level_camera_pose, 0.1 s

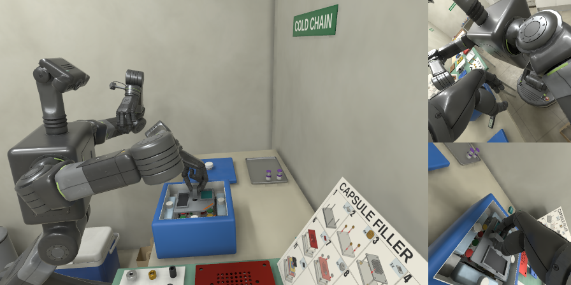R -95 473 792, 1 96 -27, 100 1 8, 11, tips 15 34 124, 23 60 125, 5 59 125, -10 43 55, -22 41 51. L -385 327 1050, 0 100 0, 20 0 98, 27, tips 15 -25 125, 23 -68 126, 6 -68 126, -10 -40 66, -22 -39 60. Base. Camera 628, -2 36 93, 100 6 0
R476618448501596473600501508011t500500500i500500500m500500500r500500500l500500500 L404582513500600500520500598027t500500500i500500500m500500500r500500500l500500500 B500500500

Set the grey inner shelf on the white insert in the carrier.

R476624448501596473600501508000t500520493i499490496m500489495r500499500 L404582512500600500520500598027r500500499
